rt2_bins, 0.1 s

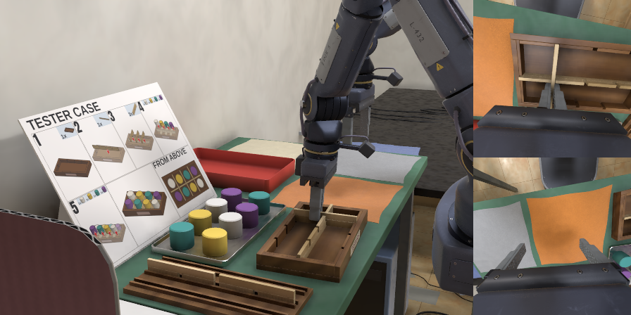R 412 -170 129, 0 0 -100, 0 100 0, 110. L 399 102 38, 6 1 -100, -15 99 0, 5. Base. Camera -7 1102 472, 48 -83 -28, -87 -50 -2

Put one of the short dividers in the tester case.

0 128 128 128 128 128 128 0 128 128 127 128 128 128 254 128 128 128
